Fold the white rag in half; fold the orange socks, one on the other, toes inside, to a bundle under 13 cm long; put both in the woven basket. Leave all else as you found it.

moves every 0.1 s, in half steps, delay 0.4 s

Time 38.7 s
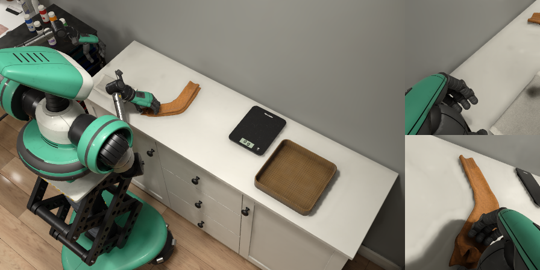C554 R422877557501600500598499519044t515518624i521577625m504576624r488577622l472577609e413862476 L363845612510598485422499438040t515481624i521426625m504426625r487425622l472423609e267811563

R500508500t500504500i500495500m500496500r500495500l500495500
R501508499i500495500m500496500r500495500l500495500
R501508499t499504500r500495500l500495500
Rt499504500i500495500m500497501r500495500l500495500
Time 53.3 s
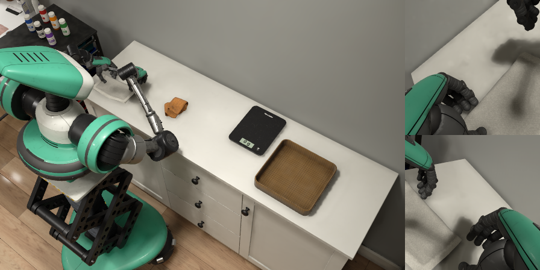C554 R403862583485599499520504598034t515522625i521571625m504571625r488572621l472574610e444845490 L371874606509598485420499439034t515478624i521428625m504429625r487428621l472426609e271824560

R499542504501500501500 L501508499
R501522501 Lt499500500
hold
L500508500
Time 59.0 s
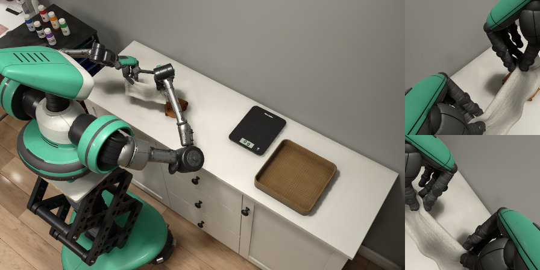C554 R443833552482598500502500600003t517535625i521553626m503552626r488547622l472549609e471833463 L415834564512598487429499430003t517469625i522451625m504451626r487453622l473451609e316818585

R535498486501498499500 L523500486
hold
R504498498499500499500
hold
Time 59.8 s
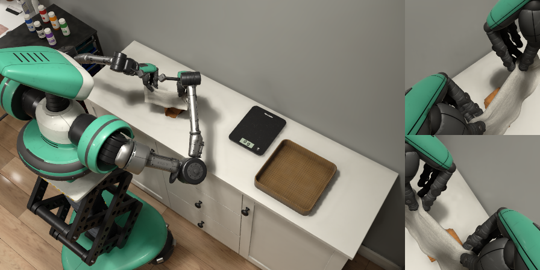C554 R463833544482598499496500600003t517535625i521553627m503552626r488547622l472549609e474829448 L434833554513598488433500426003t517469625i522451625m504451626r487453622l473451609e343818581

hold
hold
hold
B500497499
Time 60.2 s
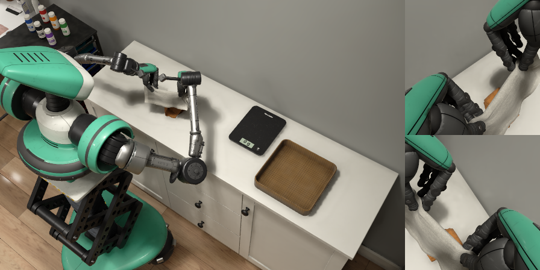C554 R463833544482598499496500600003t517535625i521553627m503552626r488547622l472549609e474829449 L434833554513598488433500426003t517469625i522451625m504451626r487453622l473451609e343818581

B502487496
B504473491
B505460487
B506451484
B507447482
B506450483
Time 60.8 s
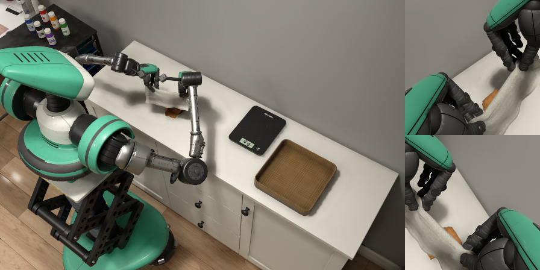C554 R467833541483598499498500600003t517535625i521553627m503552626r488547622l472549609e479829445 L439833551514598488432500427003t517469625i522451625m504451626r487453622l473451609e349818579

B505458486
B504470490
B502484494
hold
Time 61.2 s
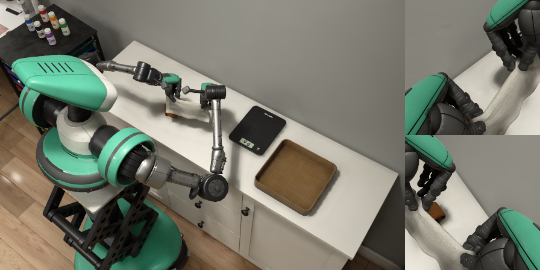C554 R489833525482598501502500600003t517535625i521553627m503552626r488547622l472549609e492829432 L461833537512598488429500430003t517469625i522451625m504451626r487453622l473451609e367818571

hold
B501499500
B501497499
B501495498
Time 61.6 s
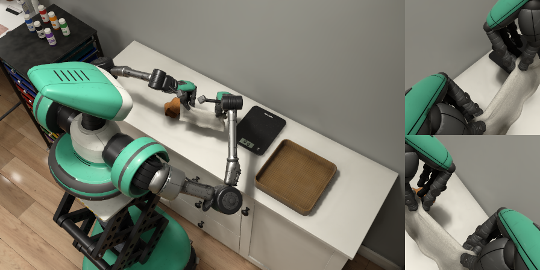C554 R500833516482598501505500600003t517535625i521553627m503552626r488547622l472549609e503829421 L473833529512599487427500432003t517469625i522451625m504451626r487453622l473451609e383818564

B501494498
L494498501 B501493498
B501493498
B501493498
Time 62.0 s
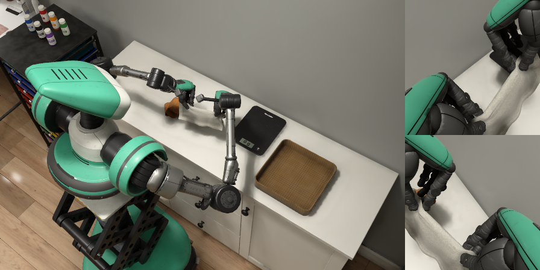C554 R501833516482598501505500600003t517535625i521553627m503552626r488547622l472549609e503829420 L473833529512598487427500432003t517469625i522451625m504451626r487453622l473451609e384818564

B501492498
B501491497
B501490496
Lt499485496 B501490496
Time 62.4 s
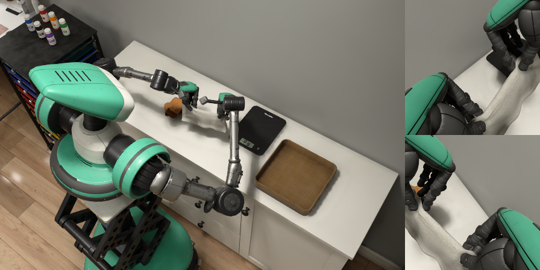C554 R503833514482598501505500600003t517535625i521553627m503552626r488547622l472549609e505829419 L475833527512598487426500432003t517469625i522451625m504451626r487453622l473451609e386818562

B502490497
B502490497
B501489497
Lt499484495 B501489496
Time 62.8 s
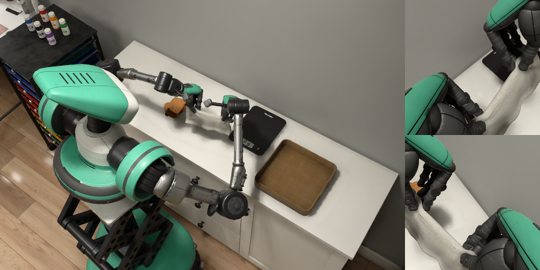C554 R507833510482598501506500600003t517535625i521553627m503552626r488547622l472549609e508829415 L480833524512598487426500433003t517469625i522451625m504451626r487453622l473451609e390818560

B502489496
B502490496
B501490497
B501490497
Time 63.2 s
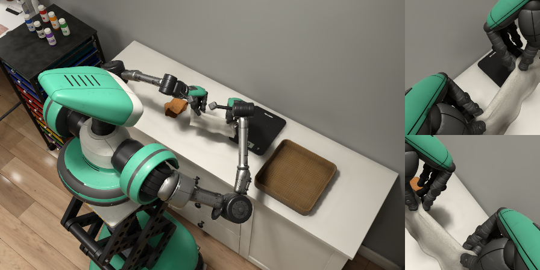C554 R512833506482598501508500600003t517535625i521553627m503552626r488547622l472549609e512829411 L485833520512598487425500434003t517469625i522451625m504451626r487453622l473451609e397818557

B501491497
B501491497
B501492497
B501492498
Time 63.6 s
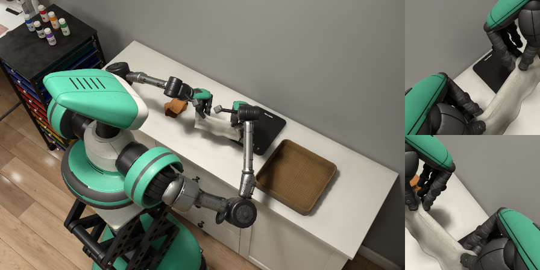C554 R516833503482598502508500600003t517535625i521553627m503552626r488547622l472549609e515829408 L489833517512598487424500435003t517469625i522451625m504451626r487453622l473451609e400818555

B501493498
B501494498
B501496498
B501496499
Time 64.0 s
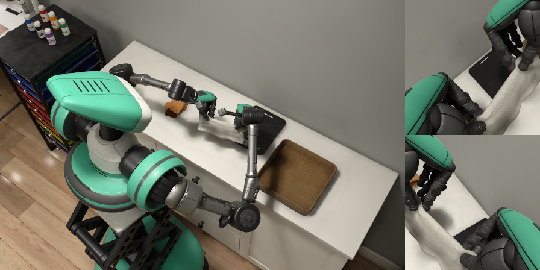C554 R519833500482598502509500600003t517535625i521553627m503552626r488547622l472549609e517829405 L492833514511598487424500435003t517469625i522451625m504451626r487453622l473451609e404818553

B501497499
hold
hold
hold
